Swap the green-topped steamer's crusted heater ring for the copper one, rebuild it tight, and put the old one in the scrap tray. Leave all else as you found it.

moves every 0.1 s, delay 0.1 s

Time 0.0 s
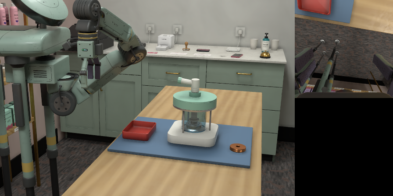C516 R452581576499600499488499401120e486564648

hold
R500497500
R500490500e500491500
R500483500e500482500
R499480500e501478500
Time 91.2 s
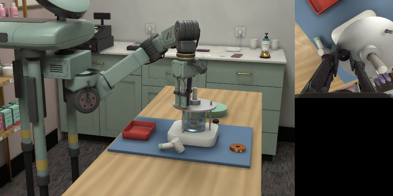C516 R533598582500600499563501577023e508564665

R499499500500443500500e499498499
R499499500500443500500e499498500
R499499500500443500500e500499499
R499499500500442500500e500499499
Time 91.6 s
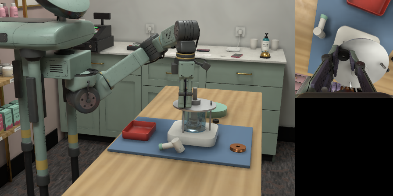C516 R533598582500600500486500599023e508564665

R499499500500443500500e500500499
R499499500500447500510e499498499
R499499500500462500508
hold
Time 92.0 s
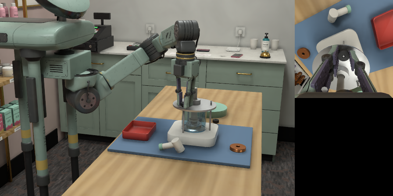C516 R533598582500600500417500556024e507564665

R500500500500516500500
R501501500500542500500
R501501500501555500500e517525495
R500500500501556500500
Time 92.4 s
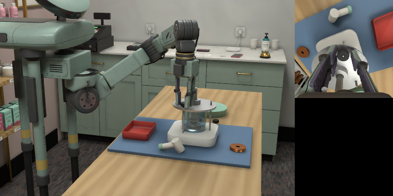C516 R533598582500600499427500568031e509566665

R500500500500556500500e509514496
R500500500500557501500e504507498
R500500500500556500500e500500499
R500500500500556500500e500500499
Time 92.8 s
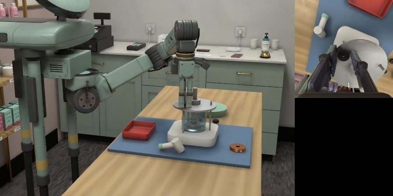C516 R533598582500600500502500600031e513573663

R500500500501557500500e500499500
R501500500500558500500e499498501
R500500500500558500500e501501500
R500500500500557500500e499499500
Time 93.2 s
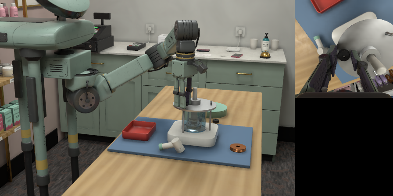C516 R533598582500600500575500566031e513572663

R500500500500556501500e500500499
R500500500500557501500e500500499
R500500500500556500500e500499500
R500500500500556500500e501500499
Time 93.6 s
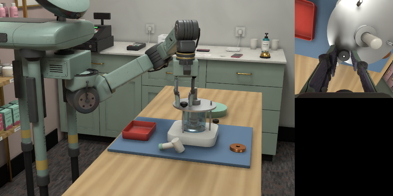C516 R533598582500600500599500488031e513573663

R500500500500556500500e499498500
R500500499500558500500e500500499
R500500500500557500500e500500499
R500500500500557500500e499498500
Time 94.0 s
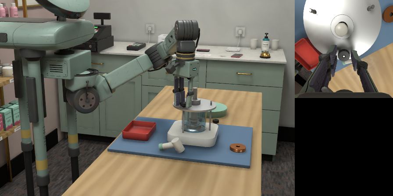C516 R533598582500600500558500418031e513572663

R500500500500556500500e501501500
R500500500500556500500e500499500
R500500500500557500500e500500499
R499500500501555500500e499498500
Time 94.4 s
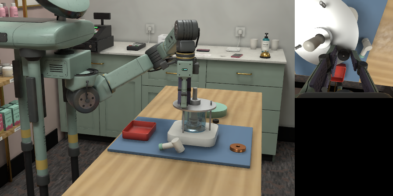C516 R533598582500600500479500402031e513572663

R499500500500542500500
R500500500500527500500
R501501500500512500500
R500500500500504500500
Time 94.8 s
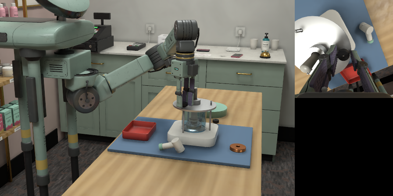C516 R533598582500600500426500433031e514574663

hold
hold
R500500499500496500484
R500500499500489500500
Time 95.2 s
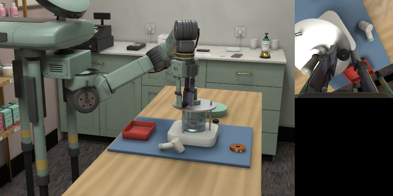C516 R533598582500600500423500436031e514574662

R500500500500471500500e491485503
R500500500500453500500
R499500500500445500500
R499500500500442500500
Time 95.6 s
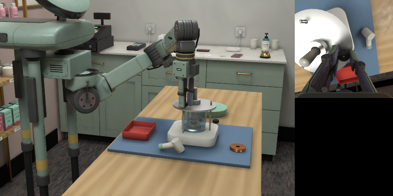C516 R533598582500600500454500411024e511569664

R499500500500443500500e493489501
R499499500500443500500e501501500
R499499500500444500500e501501500
R499499500500443500500e499499500
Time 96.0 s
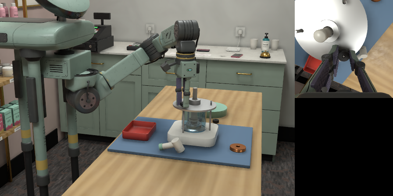C516 R533598582500600500535500406023e508564664

R499499500500443500500e499499500
R500499500500443500500e500500500
R500499500500442499500e501500500
R500499500500443499500e501501500
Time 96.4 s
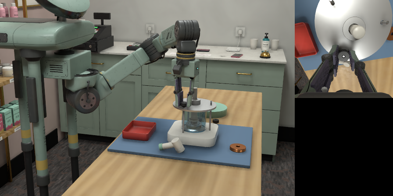C516 R533598582500600500593500464023e508564664

R500499500500444499500e500500500
R500499500500444499500e500500500
R500499500500444499500e500500501
R500499500500442499500e497496501
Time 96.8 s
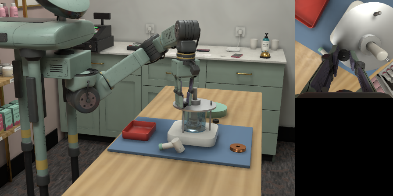C516 R533598582499600500590501544023e508564664

R500499500500442499500e498498500
R500499500500443499500e501502499
R500499500501443499500e499498499
R500499500501444499500e499498499
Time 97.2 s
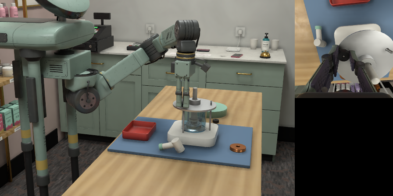C516 R533598582499600499526501597023e508565665

R500499500501443499500e501501499
R500500500500443500500e500498499
R500500500500443500500e500499500
R499500500500445500500e497495500
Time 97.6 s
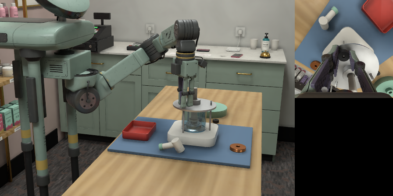C516 R533598582500600500447500585023e508564664

R500500500500462500500
R500499500500481500500
R500497500500493500500
R500496500
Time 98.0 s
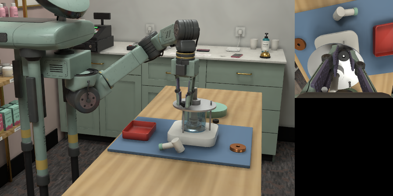C516 R533597582500600500409500542023e506562665

R500497500
hold
hold
R500487501
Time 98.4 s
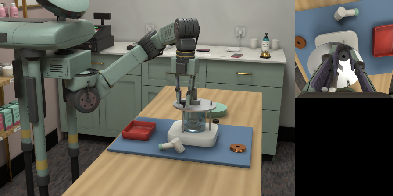C516 R533596582500600500409500541023e506561664

R500473502500502500500
R501462510500512500500
R501461519500524500500
R503473532500538500500
